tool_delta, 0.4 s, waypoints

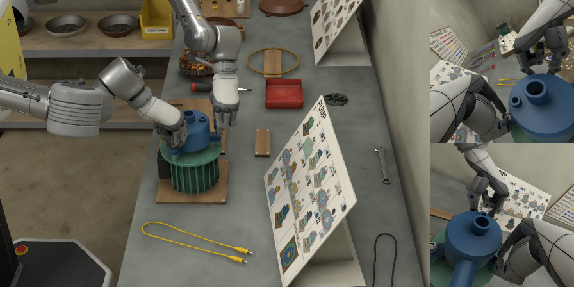R -150 1072 1471, 4 99 10, 93 0 -37, 3, tips 16 36 134, 19 64 134, 7 47 75, -11 44 66. L -37 1073 1526, -12 99 -1, -15 -1 99, 5, tips 16 -35 134, 17 -66 135, 7 -47 78, -11 -43 70. Base. Camera 1246, -2 59 81, 100 4 0

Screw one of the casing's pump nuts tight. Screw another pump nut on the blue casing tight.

R497501499504501462497t501514496i500489496m500500504r500500504 L501499500506501463495t501488497i502512496m499500501r500499500
